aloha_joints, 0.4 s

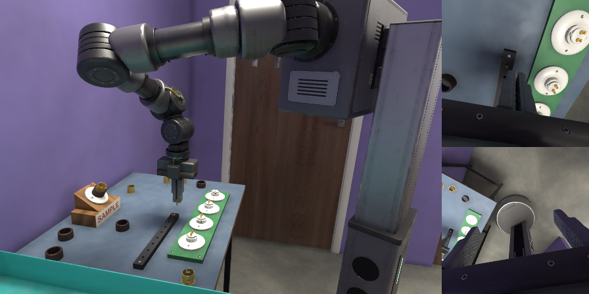R joints 150 25 -138 117 -52 40 -172, 452 -238 485, 0 0 -100, -26 -97 0, 110. L joints 78 45 -117 120 -62 -25 102, 369 299 79, 0 0 -100, -85 -52 0, 3. Torso joints 860. Camera -242 795 453, 65 -72 -26, -74 -68 4
[1.360, 0.785, -2.050, 2.090, -1.074, -0.432, 1.776, 0.03, 2.623, 0.432, -2.405, 2.039, -0.913, 0.705, -3.008, 1.00, 0.860]

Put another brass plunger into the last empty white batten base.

[1.353, 0.458, -2.005, 2.036, -1.171, -0.408, 2.084, 0.00, 2.625, 0.433, -2.404, 2.041, -0.913, 0.705, -3.007, 1.00, 0.860]
